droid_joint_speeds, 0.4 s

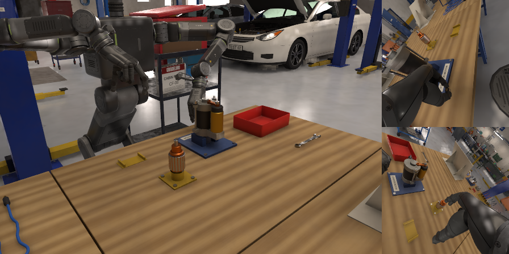R joints 119 74 -106 126 -92 60 -156, 403 -244 1081, 0 0 -100, 86 50 0, 93, tips 15 -7 124, 23 101 125, 6 101 126, -10 40 66, -21 39 60. L joints 94 52 -127 127 41 -30 41, 337 120 856, 0 0 -100, -52 85 0, 2, tips 15 -34 124, 16 -57 125, 7 -46 63, -10 -43 56, -22 -42 51. Torso joints 323. Base. Camera 1148 -737 1312, -64 66 -39, 72 69 -2

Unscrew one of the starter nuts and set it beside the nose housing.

[0.00, 0.00, 0.00, 0.00, 0.00, 0.00, 0.00, 0.03, 0.000, 0.000, 0.000, 0.000, 0.000, 0.000, 0.000, 0.000, 0.000, 0.000, 0.000, 0.000, 0.000, 0.000, 0.000, -0.23, -0.07, 0.05, -0.26, 0.39, 0.23, -0.75, 1.00, 0.000, 0.005, 0.001, -0.001, -0.006, 0.002, 0.000, 0.000, 0.000, 0.000, 0.000, 0.000, 0.000, 0.000, 0.000, 0.001, 0.000, 0.000, 0.000]
